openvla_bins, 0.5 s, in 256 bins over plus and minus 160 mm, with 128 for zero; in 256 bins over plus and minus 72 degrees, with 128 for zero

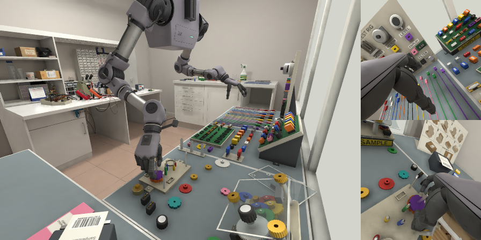R -86 184 571, 11 95 31, -22 32 -92, 31, tips 16 15 108, 24 78 111, 5 44 74, -11 40 66, -27 37 59. L 384 -163 1122, 21 96 18, -81 7 58, 96, tips 15 12 123, 26 -105 124, 5 -106 125, -16 -106 122, -40 -102 103. Base. Camera 391, -1 -95 -31

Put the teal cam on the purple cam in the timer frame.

153 113 84 127 124 127 73 128 131 128 128 125 127 128 128 128 128 128 128 128 128 128 128 128 128 128 128 128 255 128 128 128 128 128 128 128 128 128 128 128 128 128 128 128 128 128 128
